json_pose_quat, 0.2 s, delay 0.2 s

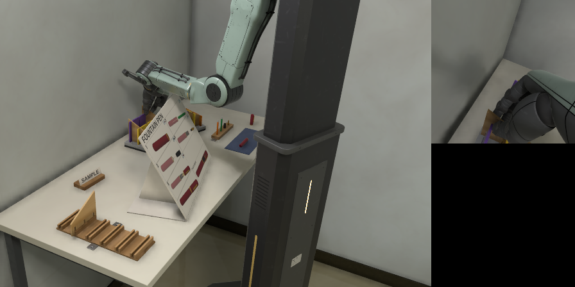R 647 -12 123, 29 9 -95, 38 -92 3, 3, tips 20 44 149, 31 65 150, 10 66 149, -14 51 67. Base. Camera -762 905 817, 66 -61 -45, -65 -75 6
{"arm": {"position": [0.647, -0.012, 0.123], "rotation": [0.014, -0.969, -0.194, -0.154], "gripper": 0.003, "thumb": [0.020, 0.044, 0.149], "index": [0.031, 0.065, 0.150], "middle": [0.010, 0.066, 0.149], "ring": [-0.014, 0.051, 0.067]}, "base": [0.000, 0.000, 0.000]}

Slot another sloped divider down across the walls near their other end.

{"arm": {"position": [0.646, -0.013, 0.120], "rotation": [0.015, -0.969, -0.194, -0.153], "gripper": 0.018, "thumb": [0.020, 0.035, 0.148], "index": [0.031, 0.077, 0.150], "middle": [0.010, 0.075, 0.150], "ring": [-0.014, 0.049, 0.072]}}
